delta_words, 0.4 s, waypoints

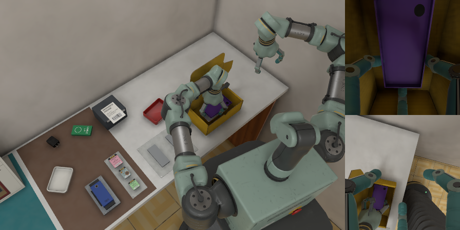R 392 900 883, 23 95 19, 42 8 -90, 85, tips 0 -51 147, 43 25 147, -43 25 147. L 185 1153 810, 0 100 -1, 94 0 -34, 71, tips 0 49 146, 39 -23 146, -32 -19 146. Base. Camera 1195, 0 83 56, 100 0 0

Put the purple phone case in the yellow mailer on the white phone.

R up 1 near 1 open 1t500500500i500501500m500501500 L down 21 tipaway 0 close 15t501487498i488515496m502501500 B500500500
